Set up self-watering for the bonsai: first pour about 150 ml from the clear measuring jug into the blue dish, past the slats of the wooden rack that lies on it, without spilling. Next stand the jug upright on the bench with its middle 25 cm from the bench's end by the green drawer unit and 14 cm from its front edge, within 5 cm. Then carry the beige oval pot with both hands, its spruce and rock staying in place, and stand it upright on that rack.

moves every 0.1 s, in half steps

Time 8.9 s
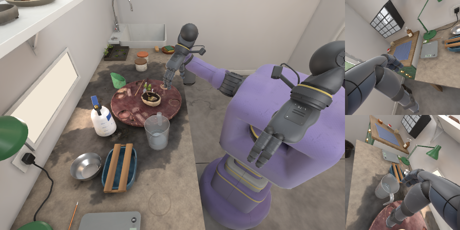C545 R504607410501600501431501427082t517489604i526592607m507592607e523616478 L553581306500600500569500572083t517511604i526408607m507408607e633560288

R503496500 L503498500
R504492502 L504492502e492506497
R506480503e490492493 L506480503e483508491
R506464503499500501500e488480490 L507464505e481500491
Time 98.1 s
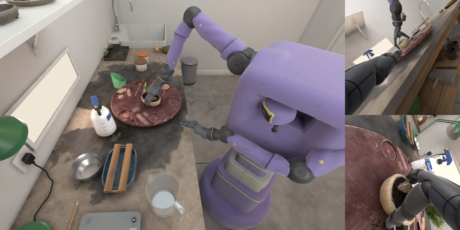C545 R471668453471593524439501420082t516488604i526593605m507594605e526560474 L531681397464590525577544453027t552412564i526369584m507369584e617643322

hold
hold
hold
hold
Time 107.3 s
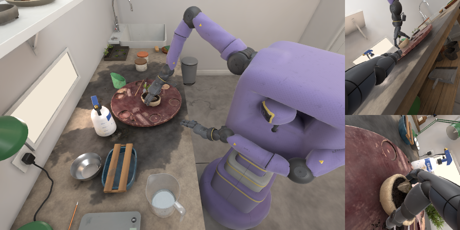C545 R471668453471593524439501420082t516488604i526593605m507593605e526560474 L531681397464590525577544453027t552412564i526369584m507369584e617643322

hold
hold
hold
hold
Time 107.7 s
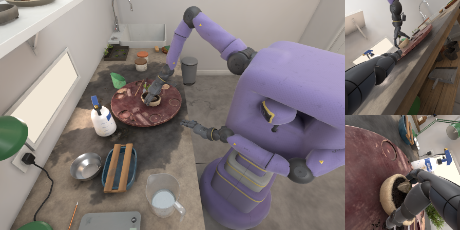C545 R471668453471593524439501420082t516488604i526593605m507593605e526560474 L531681397464590525577544453027t552412564i526369584m507369584e617643322

Ri500468501
hold
hold
hold
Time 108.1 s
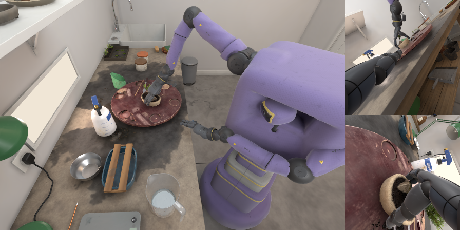C545 R471668453471593524439501420082t516488604i526593605m507593605e526560474 L531681397464590525577544453027t552412564i526369584m507369584e617643322

hold
hold
hold
hold
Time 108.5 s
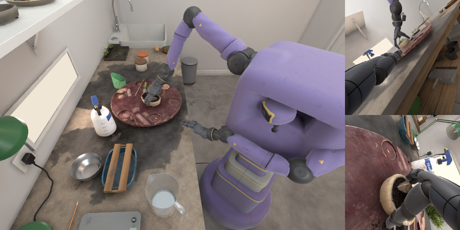C545 R471668453471593524439501420082t516488604i526593605m507593605e526560474 L531681397464590525577544453027t552412564i526369584m507369584e617643322

hold
hold
hold
hold
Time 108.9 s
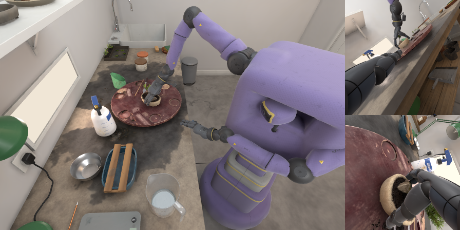C545 R471668453471593524439501420082t516488604i526593605m507593605e526560474 L531681397464590525577544453027t552412564i526369584m507369584e617643322

hold
hold
hold
hold
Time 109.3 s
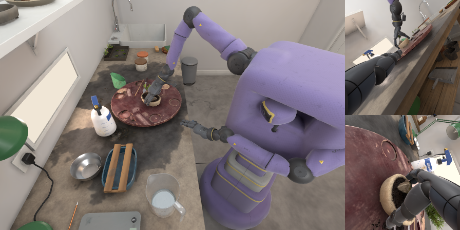C545 R471668453471593524439501420082t516488604i526593605m507593605e526560474 L531681397464590525577544453027t552412564i526369584m507369584e617643322

hold
hold
hold
hold
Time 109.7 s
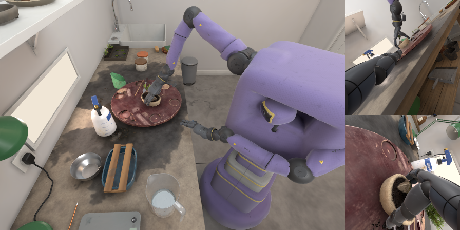C545 R471668453471593524439501420082t516488604i526593605m507593605e526560474 L531681397464590525577544453027t552412564i526369584m507369584e617643322

hold
hold
hold
hold
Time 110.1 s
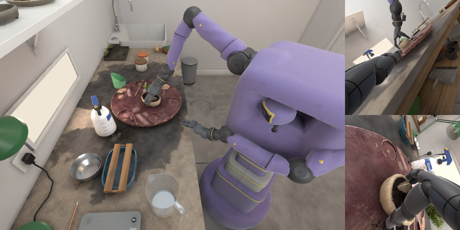C545 R471668453471593524439501420082t516488604i526593605m507593605e526560474 L531681397464590525577544453027t552412564i526369584m507369584e617643322

Le490488493
Le482478487
L501496499e479474486
Le482474489
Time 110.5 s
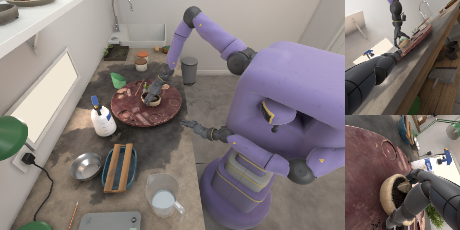C545 R471668453471593524439501420082t516488604i526593605m507593605e526560474 L531681397464590526577544453027t552412564i526369584m507369584e614640319

R503496500 Le486478494
R503490500 L499498501
R509488492500502503500 L497498503
R519488474498506504500 L498496504500502500500
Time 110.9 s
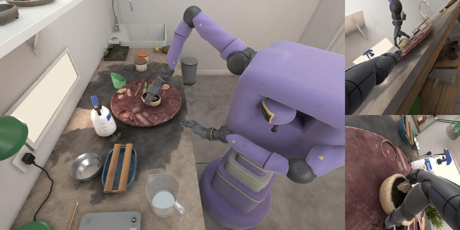C545 R472668453471593524439501421082t518488604i526593606m507593606e526559474 L530681397465590526577544453027t552412564i526369584m507369584e612637319

R529490457499510501500e479480462 L497496503
R533490450499510501500e475482455 L497496503
R536492451499510501500 L498496504
R537494449500512500500 L498496504
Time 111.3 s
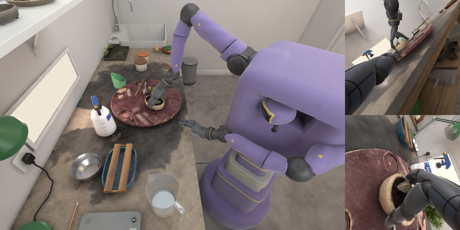C545 R478667443472593525433500426082t518488604i526593606m507593606e522555465 L529681398465590526577543453027t552412564i526369584m507369584e611636320

R536496448500512500500 L497496503
R536496448500510500500 L497498503500502500500
R537494449499510501500t495527503m501484502e481504468 L497498506
R537494449499512501500 L497496506
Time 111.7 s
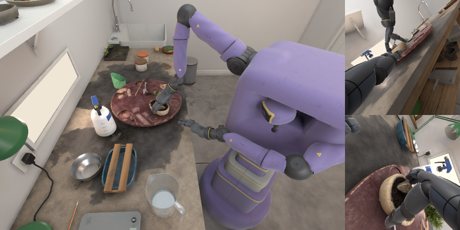C545 R486667432474593528427500432082t518488604i526593606m507593606e518554458 L528681399465590526576543452027t552412564i526369584m507369584e610634322

R537496449500512500500 L497496503499500499500
R537496449500512500500 L497496503e495498510
R537496452500510500500 L497496503
R534494455500508500500e484522482
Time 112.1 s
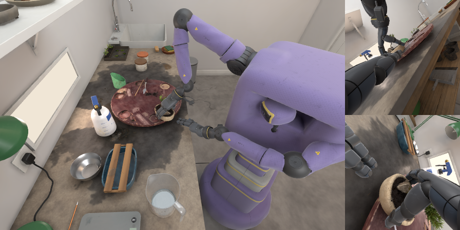C545 R494667421477593530421500439082t518488604i526593606m507593606e514558454 L527681399466591526577542452027t552412564i526369584m507369584e609634323

R528494463499506501500t494527503i501469501m501484502e486522488 L503496500
R524494475499504501500e490516493
R516494485e495510494
Rt493527503i501469501m501484502e499504499
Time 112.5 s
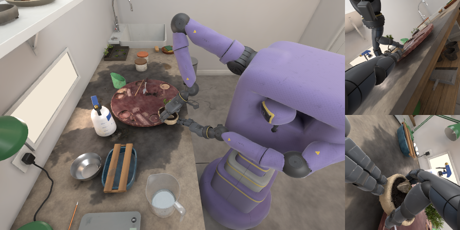C545 R498667416478592531419500442082t518488604i526593606m507593606e511561452 L527681399466590526576542452027t552412564i526369584m507369584e609634323

R506496497i501469501m501484502
Ri501469501m501484502
Ri501469501m501484502
Ri501469501m501484502
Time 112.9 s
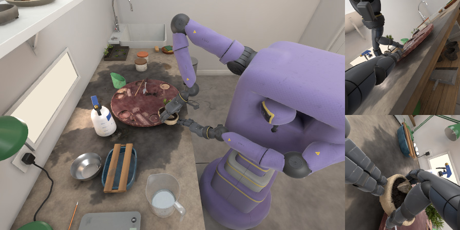C545 R498667415478593531419500442082t516488604i526593606m507593606e511562452 L527681399466590526576543452027t552412564i526370584m507370584e610635323

Ri501469501m501484502 Lm500501500
Ri501469501m501484502
Ri501469501m501484502 Lm500500499
Ri501469501m501484502 Li500501500m500501500
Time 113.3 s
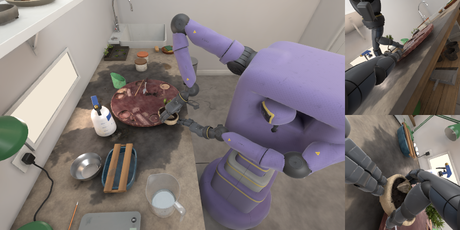C545 R498667415478593531419500442082t516488603i526593606m507593606e511562452 L527681399466590526576543452027t552412564i526370584m507370584e610635323

Ri501469501m501484502 Li500501500
Ri501469501m501484502 Li500500501
Ri501469501m501484502
Ri501469501m501484502 Lm500499499
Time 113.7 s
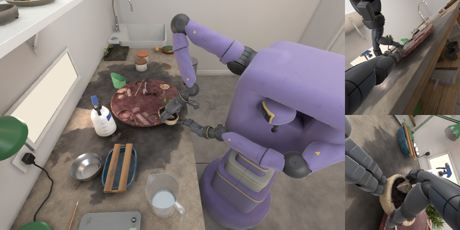C545 R498667415478593531419500442082t516488603i526593606m507593606e511562452 L527681399466590526576543452026t552412564i526371585m507371585e610635323

Ri501469501m501484502 Lm500501501
Ri501469501m501484502 Lm500501500
Ri501469501m501484502 Lm500500499
R503492497i501469501m501484502 L501496499i500499499m500500499
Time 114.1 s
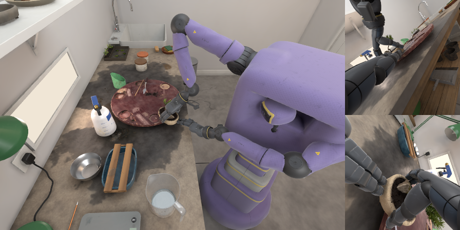C545 R498667415478593531419500442082t516488603i526593606m507593606e511562452 L527681399466590526576543452026t552412564i526371585m507371585e610635323

R498488486499500499500i501469501m501484502 L495490488
R494484473500502497500i501469501m501484502 L488484478
R491482467i501469501m501484502 L487482474499498499500
R492482464500502500500i501469501m501483502 L486482473500496500500m500499499
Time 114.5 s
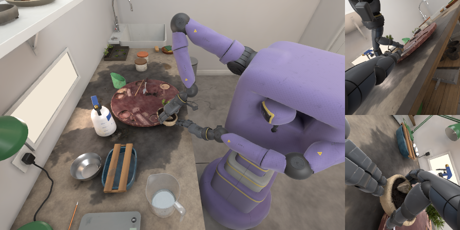C545 R496665411479593531418501443082t515488603i526593606m507593606e511560450 L525679395466590525577543452026t552412564i526371585m507371585e608632320

R490480463499504499500i501469501m501483502 L484480471500496500500
R487480460 L483480470i500499499m500499498
R483482455500502500500 L479480465500498500500
R478482450500504500500 L475480461500496500500
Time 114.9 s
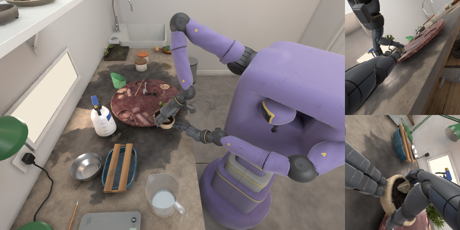C545 R492663403481593532416501445082t514488603i526593606m507593606e510559444 L520676388465590525578543454025t552412564i526371586m507371586e607628316

R474482442499506499500 L471480456500496500500
R471482439500506500500 L468482453499496501500m500498497
R471482439500504500500 L468482453499496501500m500497496
R470482438499504501500t499527503m501483502 L469482452500496500500
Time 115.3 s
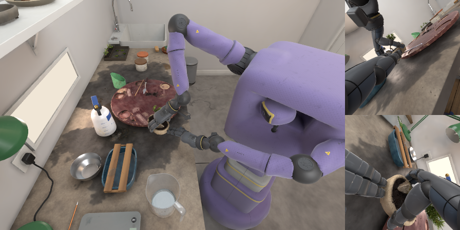C545 R485660392483593533414502449082t514488603i526593606m507593606e509557434 L513673377463590523579544458025t552412564i526372586m507372586e605623314

R470482438499506501500 L469480455500496500500m500497495
R470482438500506500500 L469480455499496501500
R470482438497506500500t500527503 L469478455499496501500m500497495
R473482441497504500500 L475480464i500498498
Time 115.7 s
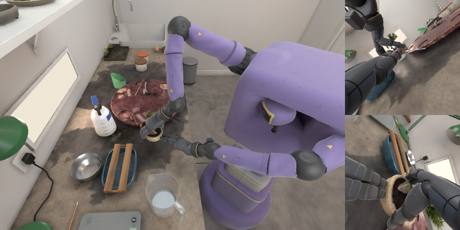C545 R477658379485593534411502454082t514488603i526593606m507593606e508557423 L506671365462590522581544461025t552412564i526371586m507371586e602614313

R485486460499502501500 L488484484m500496494
Li500498498
Rt501527503 L509492513500502500500
Li500498497
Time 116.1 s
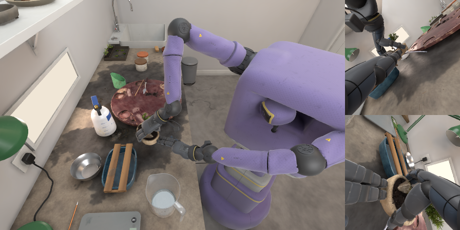C545 R474657375485593534411502455082t514488603i526593606m507593606e508557420 L503670361462590522582544463026t552412564i526371585m507371585e600611314

Lm500496494
hold
Rt502527503i500468501
hold
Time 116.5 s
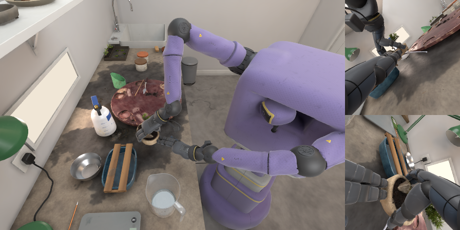C545 R474657375485593534411502455082t514488603i526593606m507593606e508557420 L503670361461590522582544463026t552412564i526370585m507370585e601612314

hold
hold
hold
hold
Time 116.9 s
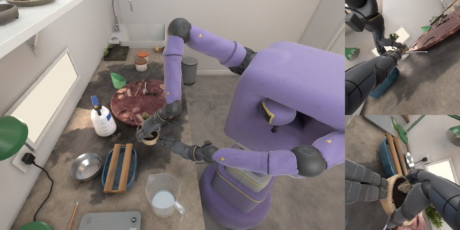C545 R474657375485593534411502455082t515488604i526593606m507593606e508557420 L503670361461590522582544463026t552412564i526370585m507370585e601612314

hold
hold
hold
hold
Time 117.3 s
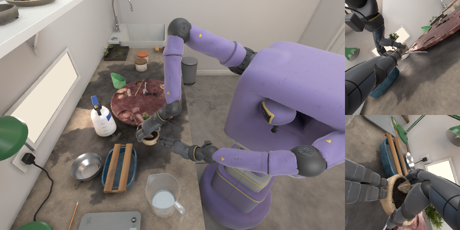C545 R474657375485593534411502455082t515488604i526593606m507593606e508557420 L503670361461590522582544463026t552412564i526370585m507370585e601612314

Rt502527503
hold
hold
L508492514i500498498e494494505
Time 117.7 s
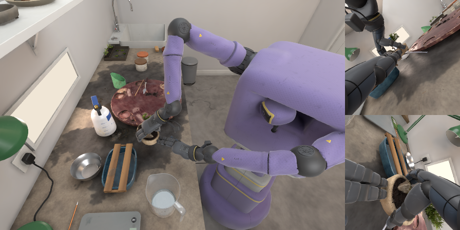C545 R474657375485593534411502455082t516488604i526593606m507593606e508557420 L503670361461590522582544463026t552412564i526370585m507370585e601612314

Le496498501
R509492492
R509490492e503502494 Le496500493
Re503504497 Le496508487
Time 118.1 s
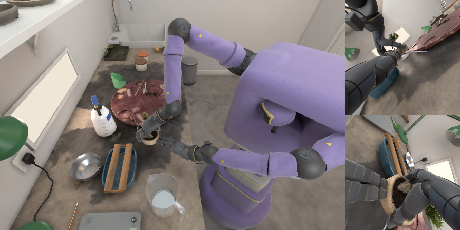C545 R474657375485593534411502455082t516488604i526593606m507593606e509557420 L503670361461590522582544463026t552412564i526370585m507370585e601614312

Re504506499 Le495510486
Re506506500 L509490516e493506487
Re504506502 Le492508488
Re506508503 Le491508487
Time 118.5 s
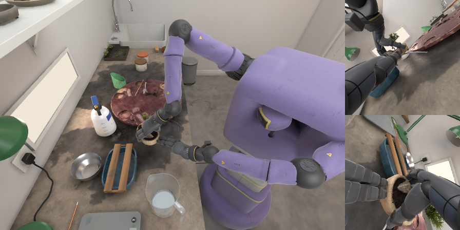C545 R474657375485593534411502455082t516488604i526593606m507593606e509559422 L503670361461589522582545463027t552412564i526370585m507370584e601620308

R507490493e506508503 Le489508485
Re508510503 L508492517e488510487
Rt503527503e508510503 Le486508485
Re510512505 Le486508485
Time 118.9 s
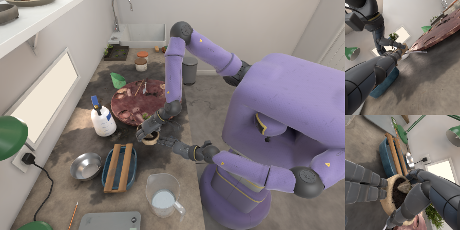C545 R474657375485593534411502455082t516488604i526593606m507593606e511561425 L503670361461589522582545464027t552412564i526370584m507370584e601625303

Re508512506 Le485508487
Re508514506 Le485508487
Re511516506 Le485508487
R509490495e511516506 L505494512e484510488
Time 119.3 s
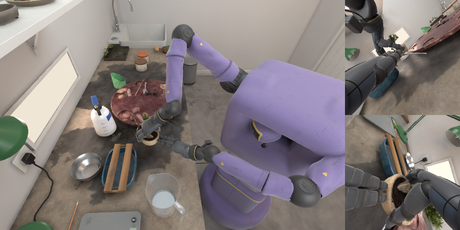C545 R474657375485593534411502455082t518488604i526593606m507593606e513565428 L504670362461589522581545463027t552412564i526370584m507370584e599631298

Re511516506 Le482508489
Re511518506 Le483508491
Re511520506 Li500499499m500497496e483508491
Re511520506 Li500500501e482506492
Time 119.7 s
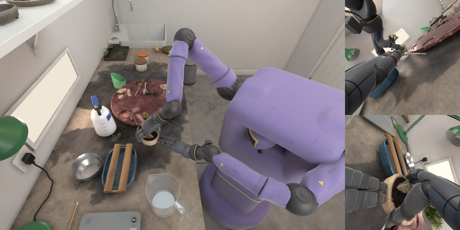C545 R474657375485593534411502455082t519489604i526593606m507593606e515569431 L504670362460589522581545463027t552412564i526370584m507370584e597636294

Rt499527503e510520505 L504494510497504497500e483506494
Re510518505 Le485504495
Re510518502 Le485504495
Re508518500 Lm500497495e483504496
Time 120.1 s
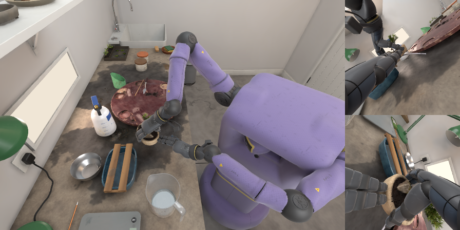C545 R474657375485593534411502455082t518488604i526593606m507593606e517574434 L504670362460589522581545463027t552412564i526370584m507370584e594640292

Re507516499 L502496509e485502498
R507492496t499527503e506514500 Le486500499
Re504514499 Lm500497496e487500501
Re503512497 Le489500502
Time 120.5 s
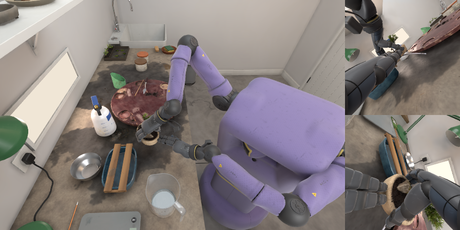C545 R474657375485593534411502455082t518489604i526593606m507593606e519578436 L504670362460589522581545463027t552412564i526370584m507370584e593642290

Re503510494 Le490498504
R507494493 L502498509m500497495
Re499504490 Le493494504
Rt498527503
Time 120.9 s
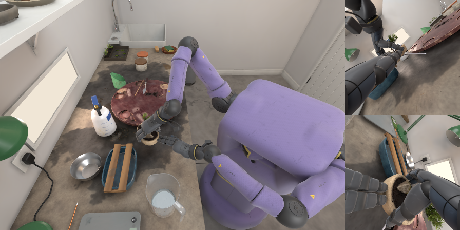C545 R474657375485593534411502455082t517489604i526593606m507593606e520579436 L504670362460589522581545463027t552412564i526370584m507370584e592644289

L504498507m500497495
hold
Lm500498496
hold
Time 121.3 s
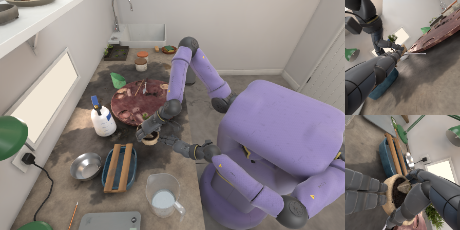C545 R474657375485593534411502455082t516488604i526593606m507593606e520580437 L504670362460589522581545463027t552412564i526370584m507370584e592644289

hold
hold
hold
hold
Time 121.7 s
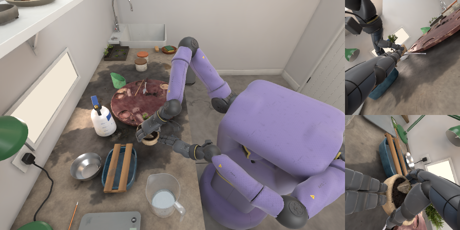C545 R474657375485593534411502455082t516488604i526593606m507593606e520580437 L504670362460589522581545463027t552412564i526370585m507370585e592644289

hold
hold
hold
hold
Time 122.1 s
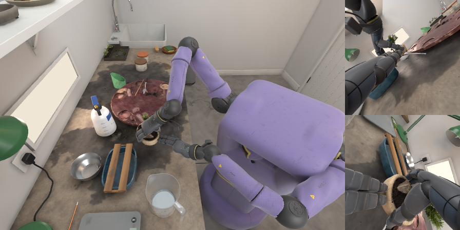C545 R474657375485593534411502455082t516488604i526593606m507593606e520580437 L504670362460589522581545463027t552412564i526370585m507370585e592644289

hold
hold
hold
hold
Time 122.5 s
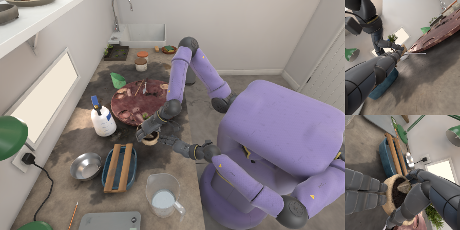C545 R474657375485593534411502455082t516488604i526593606m507593606e520580437 L504670362460589522581545463027t552412564i526370585m507370585e592644289

hold
hold
hold
hold
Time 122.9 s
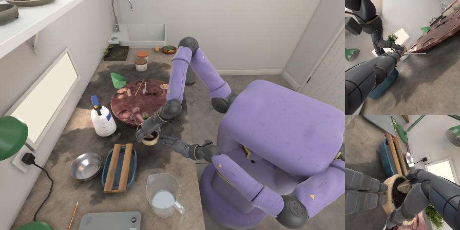C545 R474657375485593534411502455082t516488604i526593606m507593606e520580437 L504670362460589522581545463027t552412564i526370585m507370585e592644289

hold
hold
hold
hold
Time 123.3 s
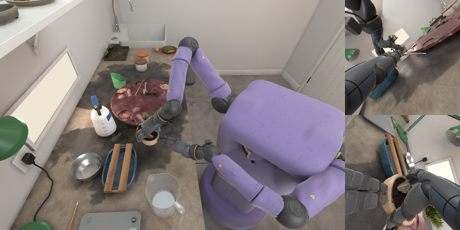C545 R474657375485593534411502455082t516488604i526593606m507593606e520580437 L504670362460589522581545463027t552412564i526370585m507370585e592644289

hold
hold
hold
Lm500497496
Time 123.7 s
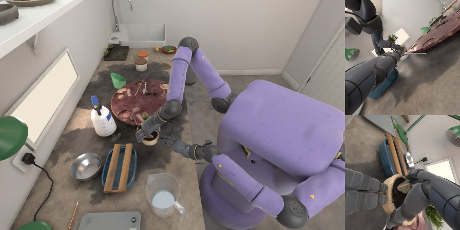C545 R474657375485593534411502455082t516488604i526593606m507593606e520580437 L504670362460589522581545463026t552412564i526370585m507370585e592644289

hold
hold
hold
Lm500497496
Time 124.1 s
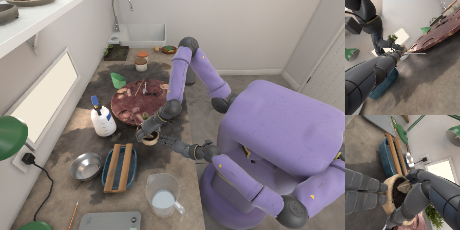C545 R474657375485593534411502455082t516488604i526593606m507593606e520580437 L504670362461589522581545463027t552412564i526370584m507370584e592644289

hold
Lm500497495
Lm500498496
hold
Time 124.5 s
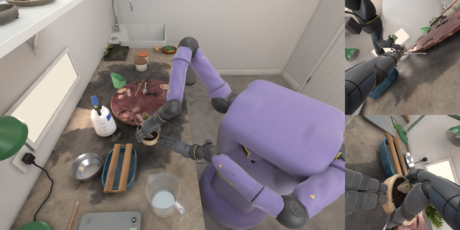C545 R474657375485593534411502455082t516488604i526593606m507593606e520580437 L504670362461589522581545463027t552412564i526370584m507370584e592644289

hold
hold
hold
hold
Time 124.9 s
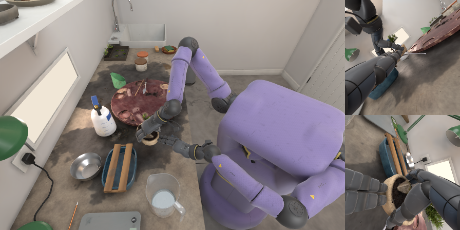C545 R474657375485593534411502455082t516488604i526593606m507593606e520580437 L504670362460589522581545463027t552412564i526370585m507370585e592644289

hold
hold
hold
hold
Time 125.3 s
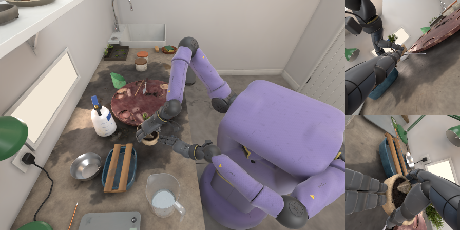C545 R474657375485593534411502455082t516488604i526593606m507593606e520580436 L504670362460589522581545463027t552412564i526370585m507370585e592644289

hold
hold
hold
hold
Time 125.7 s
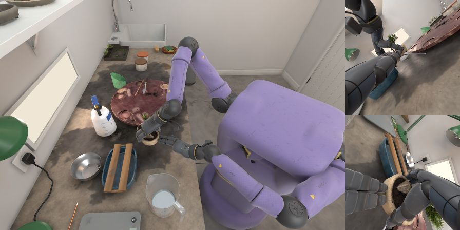C545 R474657375485593534411502455082t516488604i526593606m507593606e520580436 L504670362460589522581545463027t552412564i526370585m507370585e592644289

hold
hold
hold
hold
